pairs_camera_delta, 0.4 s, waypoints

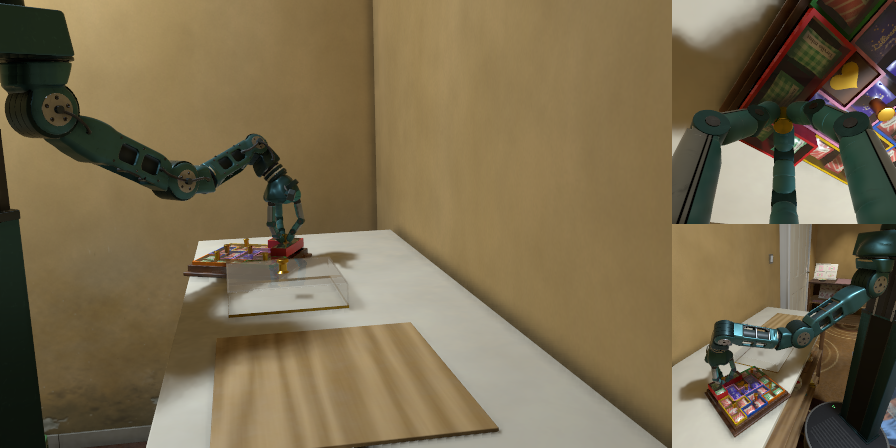R -136 33 1744, 4 98 17, -98 1 18, 7, tips 0 -13 152, 10 6 152, -10 6 152. Base. Camera 1214, -3 -98 -18

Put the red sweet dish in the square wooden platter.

position x=+1 y=+18 z=+3 rotation rx=+0.1 ry=+0.0 rz=+0.0 grip=-7 thumb thumb_x=+0 thumb_y=+13 thumb_z=-7 index index_x=-17 index_y=-10 index_z=-10 middle middle_x=+16 middle_y=-9 middle_z=-10
